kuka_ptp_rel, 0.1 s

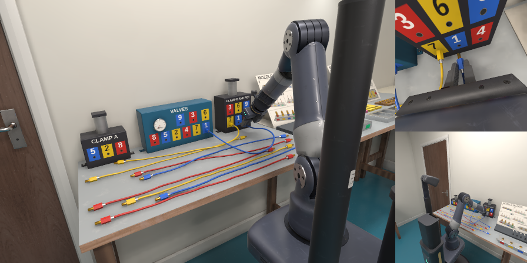R joints 25 28 94 45 24 -61, 588 -177 53, 69 0 -72, -1 -100 0, 15. Torso joints 343. Base. Camera -254 509 398, 85 -42 -33, -47 -88 -7

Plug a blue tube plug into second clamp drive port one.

PTP_REL {A1 -0.04, A2 0.50, A3 -0.73, A4 -0.38, A5 0.14, A6 0.44}
GRIP(0.3)
